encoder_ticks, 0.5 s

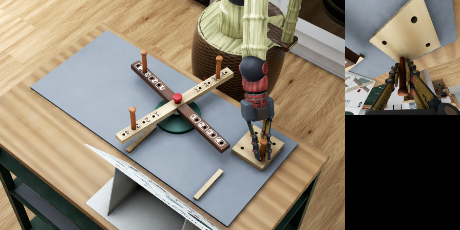R joints -38 1 42 93 35 16 -49, 515 435 937, 30 44 -85, -82 57 0, 15. Torso joints 148. Camera 1472 869 2346, -49 -41 -77, -64 77 0
1615,2056,2523,3108,2447,2229,1492,15,148

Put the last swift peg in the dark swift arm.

1642,2023,2431,3158,2323,2290,1631,8,148
